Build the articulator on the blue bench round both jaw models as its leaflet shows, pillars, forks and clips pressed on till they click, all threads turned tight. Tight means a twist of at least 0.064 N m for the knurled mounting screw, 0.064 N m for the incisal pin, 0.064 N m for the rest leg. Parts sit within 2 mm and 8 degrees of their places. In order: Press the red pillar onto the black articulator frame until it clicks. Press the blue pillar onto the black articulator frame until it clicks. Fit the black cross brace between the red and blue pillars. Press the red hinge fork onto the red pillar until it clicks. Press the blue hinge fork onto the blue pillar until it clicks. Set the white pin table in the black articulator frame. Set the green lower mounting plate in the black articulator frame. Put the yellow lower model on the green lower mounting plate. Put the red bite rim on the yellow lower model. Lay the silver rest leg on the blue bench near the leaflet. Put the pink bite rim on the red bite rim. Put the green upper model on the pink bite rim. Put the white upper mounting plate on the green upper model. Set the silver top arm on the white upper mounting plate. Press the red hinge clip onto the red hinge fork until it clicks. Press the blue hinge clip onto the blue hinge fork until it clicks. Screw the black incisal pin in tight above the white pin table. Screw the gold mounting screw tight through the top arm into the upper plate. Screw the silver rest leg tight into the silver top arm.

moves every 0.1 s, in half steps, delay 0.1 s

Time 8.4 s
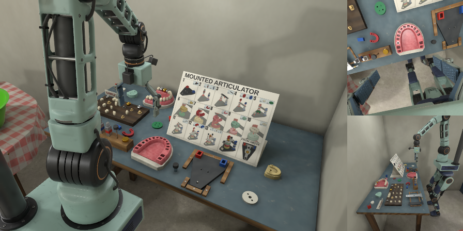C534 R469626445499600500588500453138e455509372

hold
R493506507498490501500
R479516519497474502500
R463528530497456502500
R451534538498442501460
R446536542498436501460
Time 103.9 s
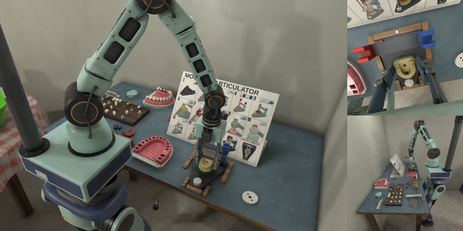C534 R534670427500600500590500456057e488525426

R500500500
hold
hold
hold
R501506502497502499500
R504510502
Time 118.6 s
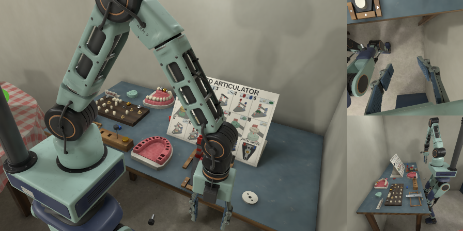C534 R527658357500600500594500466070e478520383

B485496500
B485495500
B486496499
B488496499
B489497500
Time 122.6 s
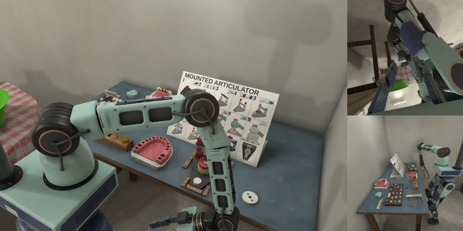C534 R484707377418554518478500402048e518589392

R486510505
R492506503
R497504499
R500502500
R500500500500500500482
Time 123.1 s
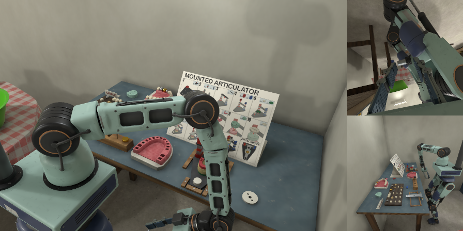C534 R482709378418555518478500402048e518590392

R500500500
hold
hold
hold
hold
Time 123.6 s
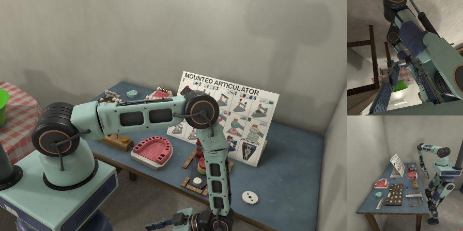C534 R482709378418554518478500402035e518590392

R500500500500500500493
R500500500500500500504
hold
hold
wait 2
R515484497499500498500
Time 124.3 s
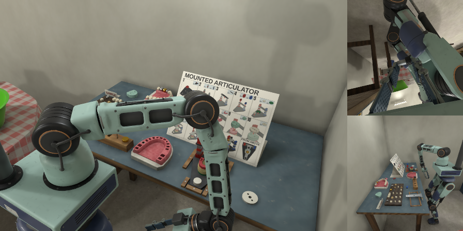C534 R482709378418554518478500402035e518590392

R533468495
R544456494499502491500
R549448493496502483500
R562434494494504473500
R568426497491506465500
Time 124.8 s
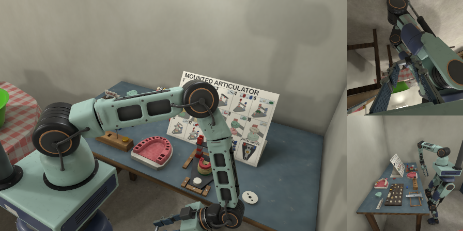C534 R491700376423561518477500403035e517579392

R573420496490508461500
R575420500489508459500
R579426502488506462500
R582430507488506462500
R586440516489508466500
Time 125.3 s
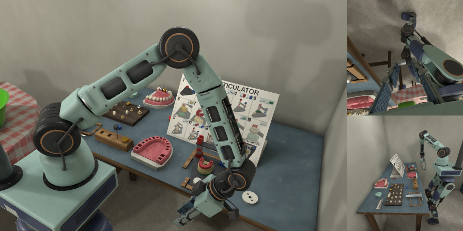C534 R511679376452586515471500404035e503548395

R591448527489510469500
R598460537490510471500
R600468543489512474500
R597474545491512477500e486502539
R598476547491510477500
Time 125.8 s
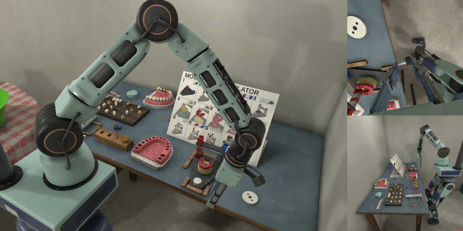C534 R537666384479598508462500408035e492537402

R599480549490510478500
R599486549492508481500
R598496551494506485500
R597506553495504489500
R596514555
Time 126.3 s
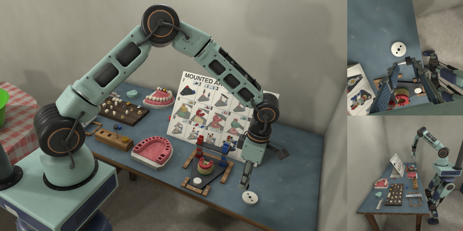C534 R564661397497600501454500411035e494544412

R591522554499502496500
R588528551
R582534548
R553544531
R526548516
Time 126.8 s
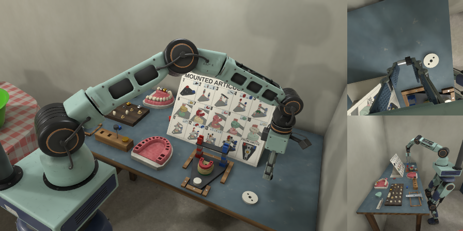C534 R589667412500600499453499412035e506567414

R509528503
R503508501
hold
hold
R500504500
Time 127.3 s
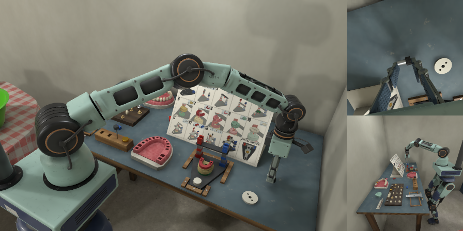C534 R592674415501600500453500412035e509573413

R500508500
R500510500
R502510499501500502500
R502512499
R500512500
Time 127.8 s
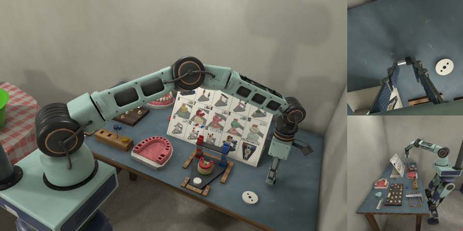C534 R592676415500600500453500412035e510575413

R500512500
R500510500
R500508500
R500506500
R500504500
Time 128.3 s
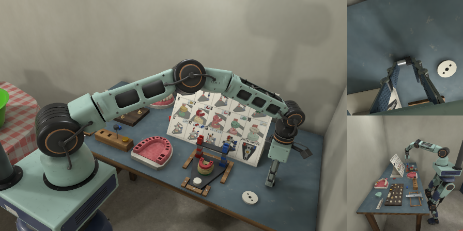C534 R592679415500600500453500412035e511577412

R500500500
hold
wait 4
R500500500500500500519
hold
hold
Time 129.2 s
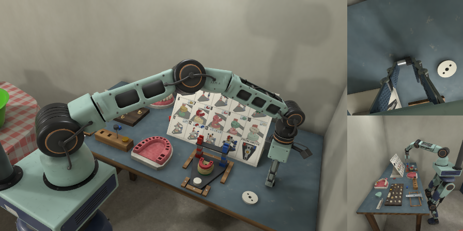C534 R592679415500600500453500412035e511577412

hold
hold
hold
hold
hold
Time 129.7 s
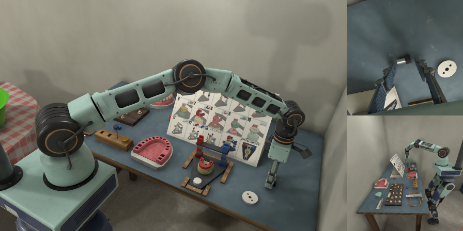C534 R592679415500600500453500412055e511577412

R500476500
R498448501
R492424503500498500500
R485416506500494500467
R474410511500488500500
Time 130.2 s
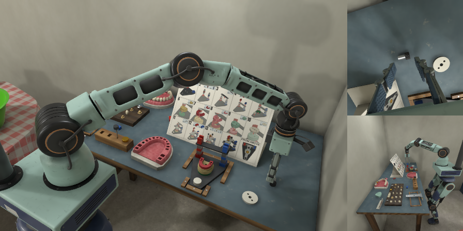C534 R592669415500600500453500412055e508570413

R465406517500486500500
R461406517498484501500
R459406518498484501500
R458408517499484503500
R460408515499482503500
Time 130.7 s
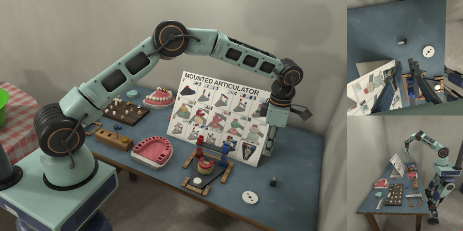C534 R582643419501600500466500406022e497550415

R462412516498484501500
R464414518498484501500
R467432515501488502500
R477452509501492502500
R489474505
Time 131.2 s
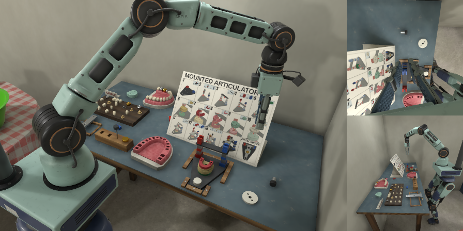C534 R572620423501600500480500402022e485536414

R498492501498498501500e500504507
hold
R501502502
hold
hold
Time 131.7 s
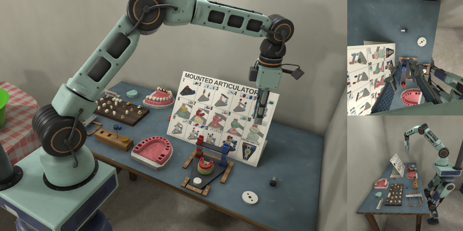C534 R571616424500600500482500402022e484535415

B501502500
B505507500
B510513500
B515520500
B520526500
